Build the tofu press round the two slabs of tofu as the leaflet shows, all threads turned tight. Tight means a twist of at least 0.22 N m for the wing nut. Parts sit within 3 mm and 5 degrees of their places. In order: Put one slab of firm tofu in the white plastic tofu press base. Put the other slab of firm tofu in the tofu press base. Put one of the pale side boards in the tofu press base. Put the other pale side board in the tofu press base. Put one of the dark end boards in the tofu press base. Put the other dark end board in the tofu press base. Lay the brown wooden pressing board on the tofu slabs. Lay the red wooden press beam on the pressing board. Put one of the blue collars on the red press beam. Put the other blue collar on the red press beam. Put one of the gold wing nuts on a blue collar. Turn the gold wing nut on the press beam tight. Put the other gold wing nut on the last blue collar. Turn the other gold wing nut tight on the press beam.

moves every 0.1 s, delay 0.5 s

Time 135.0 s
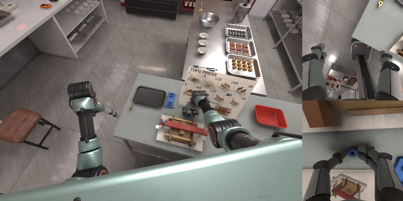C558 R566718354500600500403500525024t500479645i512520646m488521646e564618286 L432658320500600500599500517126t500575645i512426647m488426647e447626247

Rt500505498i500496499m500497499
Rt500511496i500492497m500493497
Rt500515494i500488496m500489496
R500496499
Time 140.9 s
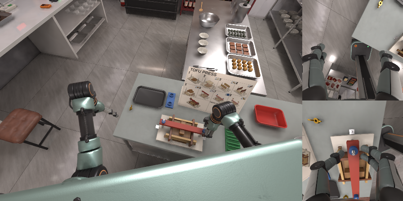C558 R577685314501600497474498404039t500471645i512527647m488527646e598616240 L432658320500600500599500517126t500575645i512426647m488426647e447626247

R521504518501536499500
R521508518501536499500
R521515518501537500500
R520523518501537500500
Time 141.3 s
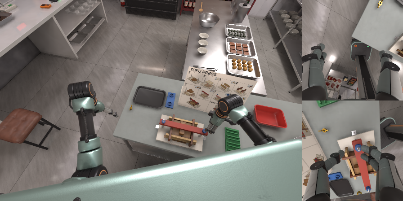C558 R582677319501600498444499417039t500471645i512527647m488527646e606610246 L432658320500600500599500517126t500575645i512426647m488426647e447626247

R520528518501536499500
R520531518502535499500
R520533518502535499500
R517530515501530499500
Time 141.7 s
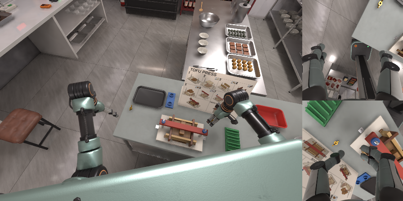C558 R591680326501600498412500452039t500471645i512527647m488527646e607609250 L432658320500600500599500517126t500575645i512426647m488426647e447626247

R513525511501523499500
R508518507501515500500
R504511503501508500500
R501504500
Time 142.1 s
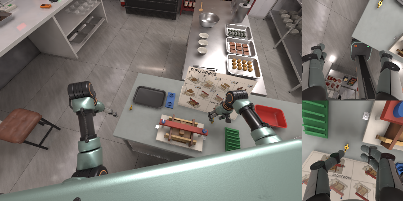C558 R600692335500600499400500505039t500471645i512527647m488527646e601613258 L432658320500600500599500517126t500575645i512426647m488426647e447626247

hold
hold
hold
hold
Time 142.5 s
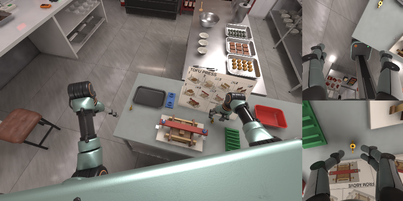C558 R606704341499600500409500542039t500471645i512527647m488527646e594615268 L432658320500600500599500517126t500575645i512426647m488426647e447626246

R499504499t500501500i500499500
R499511499t500505499i500496499m500497499
R499519499t500503500i500497500m500497500
R500523499t500503500
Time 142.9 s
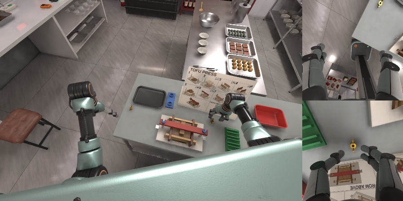C558 R607705341500600500410500543039t500471645i512527647m488527646e594615269 L432658320500600500599500517126t500575645i512426647m488426647e447626247

R499521499t500508498i500494499m500493499
R500513499t500501500i500499500m500499500
R499506498t500506499i500495499m500496499
Rt500497501i500501501m500501501
